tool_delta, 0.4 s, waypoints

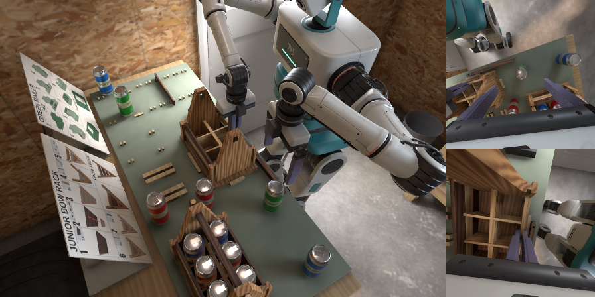R 44 872 776, 0 100 0, 87 0 49, 7. L 154 691 513, 0 100 0, 32 0 -95, 128. Base. Camera 967, 0 78 62, 100 0 0

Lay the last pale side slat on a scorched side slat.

R500500515500500500493 L500500500 B500500500
